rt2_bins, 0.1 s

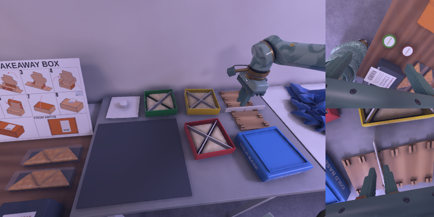R 485 -486 65, -1 0 -100, 97 -25 -1, 16. L 285 429 155, -1 0 -100, 100 0 -1, 110. Base. Head -21 46. Camera 187 -28 470, 66 -25 -71, -35 -94 0

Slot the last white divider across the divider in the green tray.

0 128 129 125 128 127 127 218 128 128 128 128 128 128 0 128 128 128 128 128
